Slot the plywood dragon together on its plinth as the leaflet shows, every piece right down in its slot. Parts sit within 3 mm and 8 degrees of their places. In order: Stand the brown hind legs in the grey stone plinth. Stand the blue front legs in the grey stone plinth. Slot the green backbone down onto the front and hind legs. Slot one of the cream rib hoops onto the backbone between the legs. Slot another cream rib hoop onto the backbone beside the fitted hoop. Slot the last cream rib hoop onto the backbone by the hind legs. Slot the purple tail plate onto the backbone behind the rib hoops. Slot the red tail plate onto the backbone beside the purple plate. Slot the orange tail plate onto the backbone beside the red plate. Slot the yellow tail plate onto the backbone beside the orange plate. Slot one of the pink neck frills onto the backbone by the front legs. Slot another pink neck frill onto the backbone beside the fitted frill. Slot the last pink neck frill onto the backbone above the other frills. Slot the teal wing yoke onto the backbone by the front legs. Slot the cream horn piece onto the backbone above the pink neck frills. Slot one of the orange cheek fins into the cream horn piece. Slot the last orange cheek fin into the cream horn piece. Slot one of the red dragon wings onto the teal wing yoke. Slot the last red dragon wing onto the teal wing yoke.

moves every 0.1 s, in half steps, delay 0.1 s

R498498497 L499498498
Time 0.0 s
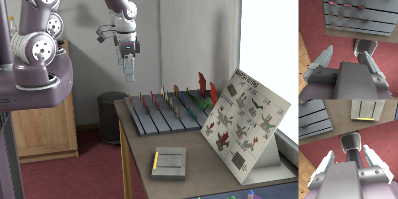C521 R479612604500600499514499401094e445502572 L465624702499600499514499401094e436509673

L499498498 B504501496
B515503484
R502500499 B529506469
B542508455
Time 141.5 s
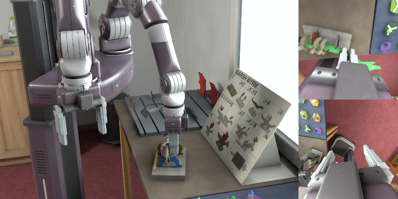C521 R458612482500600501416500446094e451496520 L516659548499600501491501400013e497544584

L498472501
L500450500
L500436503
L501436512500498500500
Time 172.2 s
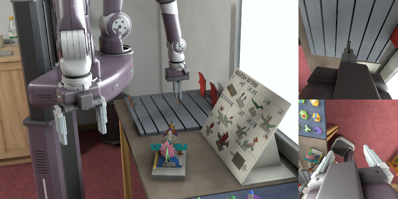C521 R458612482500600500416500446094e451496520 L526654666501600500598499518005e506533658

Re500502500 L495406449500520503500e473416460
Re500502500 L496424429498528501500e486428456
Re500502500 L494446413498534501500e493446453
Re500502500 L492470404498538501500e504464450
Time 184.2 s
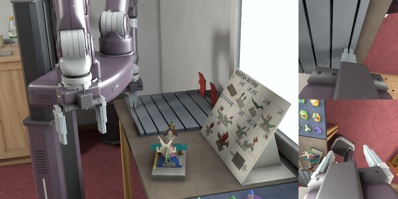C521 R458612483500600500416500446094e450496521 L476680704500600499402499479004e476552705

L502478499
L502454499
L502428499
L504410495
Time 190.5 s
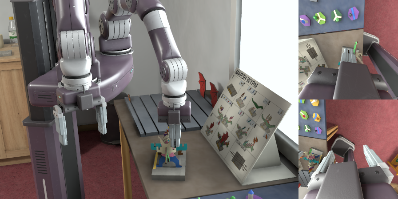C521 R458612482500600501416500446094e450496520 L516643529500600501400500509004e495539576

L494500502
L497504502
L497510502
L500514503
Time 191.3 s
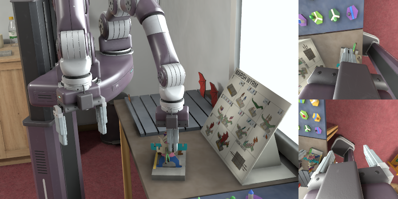C521 R458612482500600501416500446094e450496520 L514647529500600502400500509004e495541575

L500506503
hold
hold
hold
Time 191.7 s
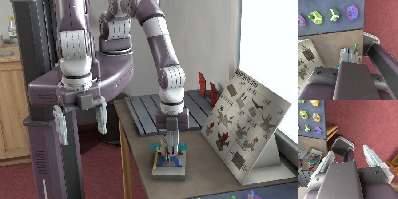C521 R458612482500600501416500446094e450496520 L514649529500600501400500509004e495542575

hold
hold
hold
L498498501500500500510
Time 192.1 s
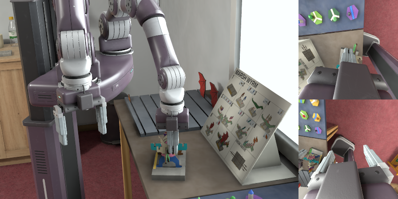C521 R458612482500600501416500446094e450496520 L514649529500600501400500509004e495542575

L498498501500500500509
hold
hold
L500484503
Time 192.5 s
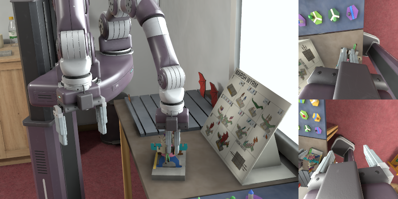C521 R458612482500600501416500446094e450496520 L514648529500600501400500509013e495542574

L500458503
L500434503
L498422504
L502430513500498500500
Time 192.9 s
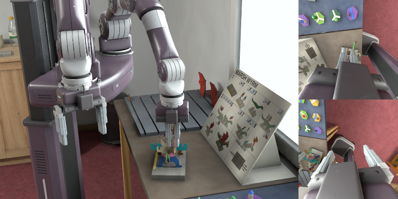C521 R458612482500600501416500446094e450496520 L514641529500600501400500509013e494537577

L509448536
L519466563500498500500
L527480589500496500500
L532488605500496500500
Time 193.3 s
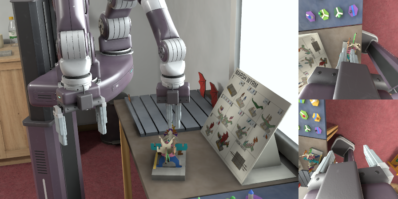C521 R458612482500600501416500446094e450496520 L516629536500600501400500508013e494526583

L532494613500496500500
L532498615500496500513
L530500614500496500500
L528500613502494499500
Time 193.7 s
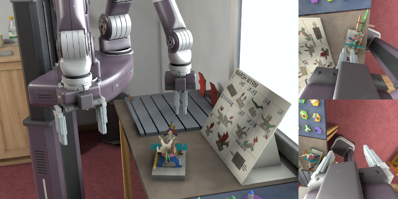C521 R458612482500600501416500446094e450496520 L523628558500600499400500505024e498517596

L526500617
L523500617503496500500
L518500618503494500500
L516500617
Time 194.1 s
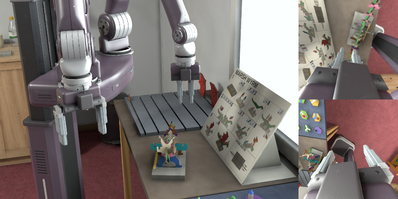C521 R458612482500600501416500446094e450496520 L529628582500600499400500502026e501512609

L512500619502496499500
Re500502500 L505500620502494499500e512482558
L501500620503494500500
L495500620503496500500
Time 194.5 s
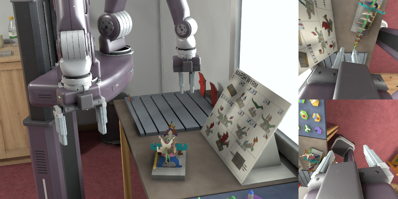C521 R458612482500600501416500446094e450496520 L531628606500600499400500498026e503508622

L490500619503496500500
L484500618502494499500
L478500617504494499500
L471500617504494499500
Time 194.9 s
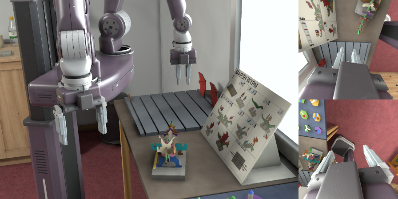C521 R458612482500600501416500446094e450496520 L529628630500600498400500495026e503506635

L464500615503496500500
L458500612503496500500
L454500610503494500500
L448500609503494500500
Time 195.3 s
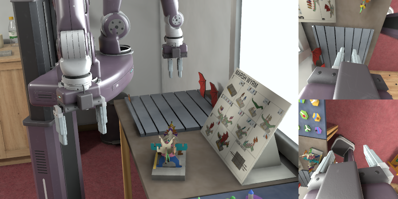C521 R458612482500600501416500446094e450496520 L522628654500600499400500492026e500505649

L443500605503494500500
L438500602504496502500
L435500601504496502500
L431500599504496502500
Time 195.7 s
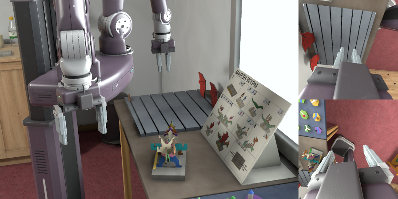C521 R458612482500600501416500446094e450496520 L511628675501600499401501488026e493504662

L428500599504494502500
L426500596
L425500594502496503500
L425506591502496503500
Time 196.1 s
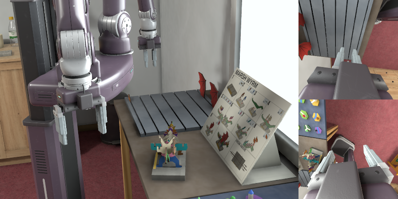C521 R458612482500600501416500446094e450496520 L496628695501600499401501484026e484506673

L424518587501494502500
L430538580
L439562569502496503500
L449584556
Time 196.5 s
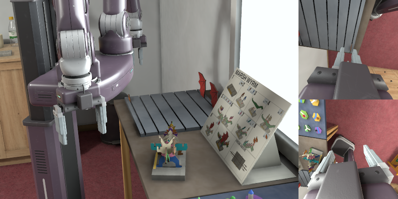C521 R458612482500600501416500446094e450496520 L481632713501600499402501481026e475511685

L463600541
L474608529503498500500
L484610519
L490604510
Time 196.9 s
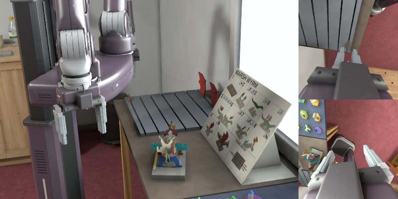C521 R458612483500600501416500446094e450496520 L473652722501600499402500480026e471528701

L496588505
L498562501
L500528500
hold
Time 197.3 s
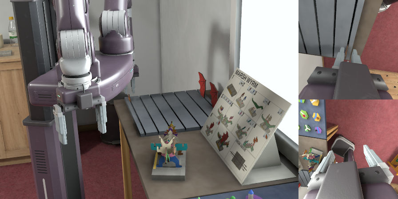C521 R458612483500600500416500446094e450496520 L472670724500600499402500479026e470545709

hold
hold
hold
L500500497
L502500496
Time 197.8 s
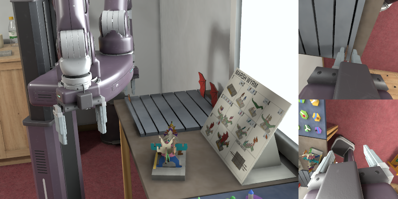C521 R458612483500600500416500446094e450496520 L472671724500600500402500479026e471545709

hold
hold
hold
L502510499498500501500
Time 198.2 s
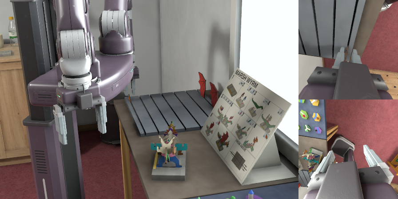C521 R458612483500600500416500446094e450496520 L472671723500600500402500479026e471545709

L503522500
L503528500
L503528500
L502522499
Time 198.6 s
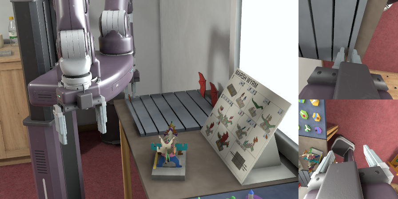C521 R458612483500600500416500446094e450496520 L472676724500600499402500479026e471549710

L500516500
L499510498
L500504500
L502502499
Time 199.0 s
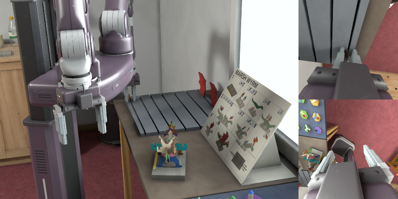C521 R458612483500600500416500446094e450496520 L472680724500600499402500479026e471553711

hold
hold
L499498498500500500474
hold
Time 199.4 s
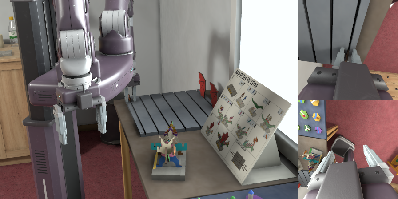C521 R458612483500600500416500446094e450496520 L472680724500600499402500479026e472554712

hold
hold
L502496499
L502476499
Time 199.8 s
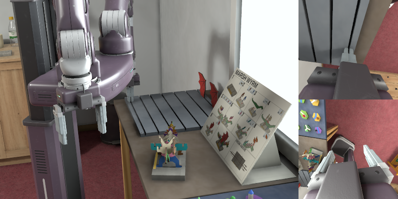C521 R458612483500600500416500446094e450496520 L472680724500600499402500479004e471554712

L502452499
L502428499
L504410495
L507396490
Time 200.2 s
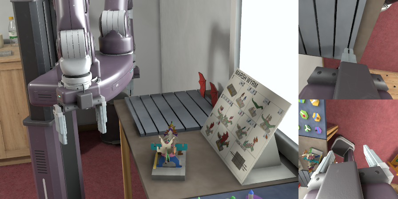C521 R458612483500600500416500446094e450496520 L472668724500600500402500479004e471545709

L512390486
L519392479497502500500
L526396471
L538404460500502500500
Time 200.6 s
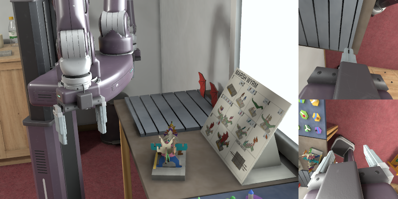C521 R458612483500600500416500446094e450496520 L475646720500600500402500480004e473525699

L547416446500504500500
L560438432
L570462422497504500500
L572482416
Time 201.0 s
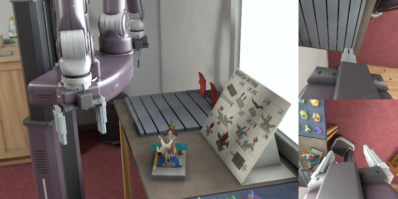C521 R458612482500600500416500446094e450496520 L486630708499600501402500482004e478510683

L573494413499504498500
L572500411498504497500
L571500407498504497500
L567500405498506497500
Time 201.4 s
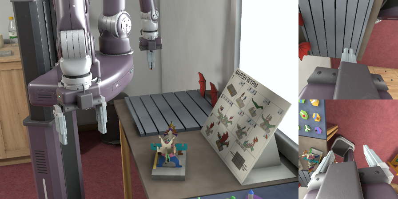C521 R458612482500600500416500446094e450496520 L501629690499600501401499485004e486506671

L566500403
L563500403497504500500
L558500399497504500500
L552500398496506498500
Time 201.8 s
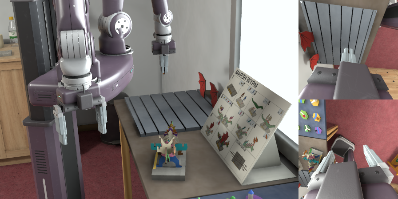C521 R458612482500600500416500446094e450496520 L514629670499600501401499488004e495505660

L549500393496506498500
L545500391
L539500390497504500500
L531500389497506500500
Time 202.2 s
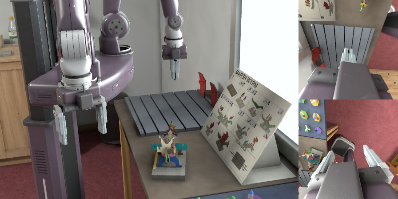C521 R458612482500600500416500446094e450496520 L524629648499600501400500491004e501505647

L522500388496506498500
L514500386496506498500
L508498385
L501500386496504501500
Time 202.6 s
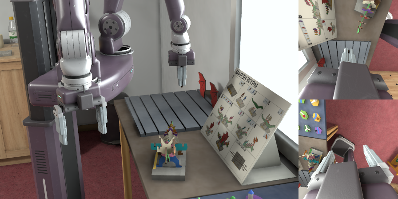C521 R458612482500600500416500446094e450496520 L528629625500600502400501496004e503506633

L497500386496506501500
L488500385
L482498387497504502500
L475500387497506502500
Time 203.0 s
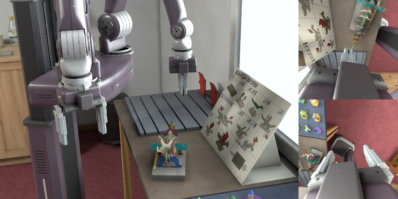C521 R458612482500600500416500446094e450496520 L527629601500600501400500499004e502508619

L474500388
L469500392497504500500
L464498393497506500500
L460498393
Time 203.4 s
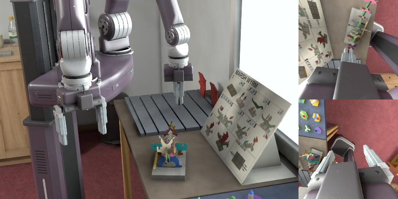C521 R458612482500600500416500446094e450496520 L522629578501600501400501502004e498511607

L458500394497504502500
L455500394497504502500
L454500395497504502500
L452500396498504504500
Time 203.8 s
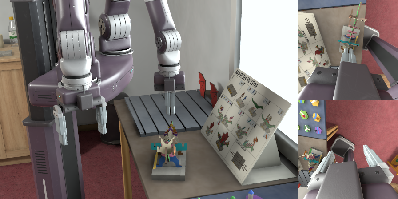C521 R458612482500600500416500446094e450496520 L513629556500600501400500505004e493516595

L452502399498504504500
L455506407498504504500
L459512419498504504500
L472522444
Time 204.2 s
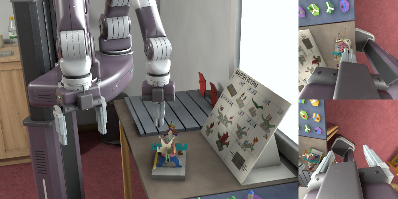C521 R458612482500600501416500446094e450496520 L504630535498600501400498508004e488523584

L483534466
L492542486498500501500
L496544498
L498528501
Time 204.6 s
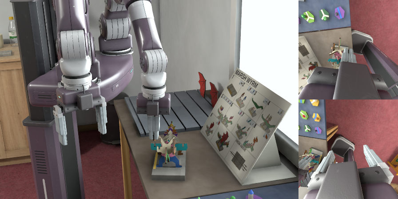C521 R458612482500600501416500446094e450496521 L500637529496600501400496509004e487531577

hold
hold
L500498503
hold
hold
L500498503
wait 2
L506506508501500502500
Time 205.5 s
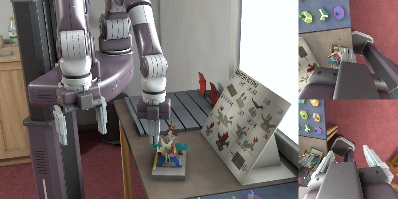C521 R458612482500600501416500446094e450496520 L500640529497600500400496509004e487533576

L508512511
L509512509
L507510507
L508506504
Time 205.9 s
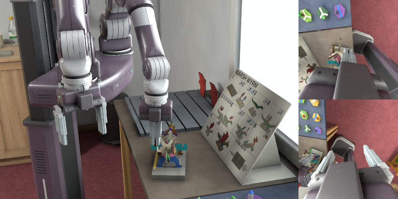C521 R458612482500600501416500446094e450496520 L502642530496600501401496509004e489535576

L510500503
L508498501
L506500501
L501504502
